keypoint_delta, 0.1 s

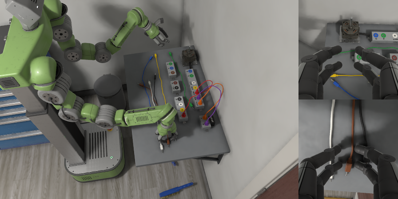R 24 1229 589, 0 100 0, 96 0 28, 25, tips 18 -21 147, 18 20 146, -18 20 146, -18 -21 146. L 33 1053 1151, 61 79 8, 14 -1 -99, 24, tips 18 20 146, 18 -20 146, -18 -20 147, -18 20 147. Base. Camera 1246, -5 82 56, 100 6 0

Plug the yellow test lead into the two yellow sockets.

R500478500496501498505501500t500500501i500501500m500500500r500500500 L500500500501500496499500504t500500500i500500500m500500500r500500500 B500500500
